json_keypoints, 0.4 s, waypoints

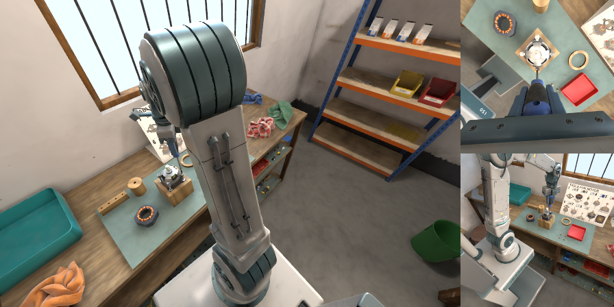R 482 -47 302, -1 0 -100, 85 -52 0, 31. Base. Camera -15 100 781, 53 -43 -73, -63 -77 0
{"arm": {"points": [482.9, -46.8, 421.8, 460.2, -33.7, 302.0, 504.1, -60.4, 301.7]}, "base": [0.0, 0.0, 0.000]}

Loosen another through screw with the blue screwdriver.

{"arm": {"points": [483.2, -47.0, 414.5, 476.4, -38.8, 294.5, 488.6, -54.8, 294.4]}, "base": [0.1, 0.0, 0.000]}
